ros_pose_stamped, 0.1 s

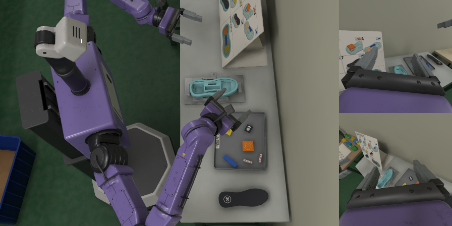R 508 -214 1146, 71 49 -50, 47 -87 -17, 94. L 483 143 1077, 76 -65 -11, -65 -76 -4, 94. Base. Camera 315 -665 2267, -1 40 -92, 95 -28 -13
right_pose: {position: {x: 0.5081, y: -0.2144, z: 1.1464}, orientation: {x: -0.850, y: -0.172, z: -0.460, w: 0.193}}
right_gripper: {position: 0.0940}
left_pose: {position: {x: 0.4831, y: 0.1426, z: 1.0775}, orientation: {x: 0.692, y: -0.273, z: 0.632, w: 0.217}}
left_gripper: {position: 0.0940}
base: {forward: 0.0000, left: 0.0000, turn_left: 0.000}

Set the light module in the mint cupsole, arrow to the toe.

right_pose: {position: {x: 0.5527, y: -0.2152, z: 1.0507}, orientation: {x: -0.870, y: -0.231, z: -0.407, w: 0.155}}
left_pose: {position: {x: 0.4832, y: 0.1425, z: 1.0773}, orientation: {x: 0.692, y: -0.273, z: 0.632, w: 0.217}}
base: {forward: -0.0003, left: 0.0000, turn_left: -0.001}
